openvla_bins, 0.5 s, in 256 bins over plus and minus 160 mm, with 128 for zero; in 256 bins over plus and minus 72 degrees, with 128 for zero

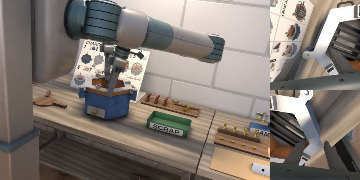R -116 4 1215, -33 89 32, 13 38 -92, 55. L -147 -78 1422, -10 93 35, 14 36 -92, 82. Base. Camera 589, 11 -93 -35

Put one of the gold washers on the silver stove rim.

136 101 120 129 125 127 110 125 101 117 128 128 128 162 128 128 128
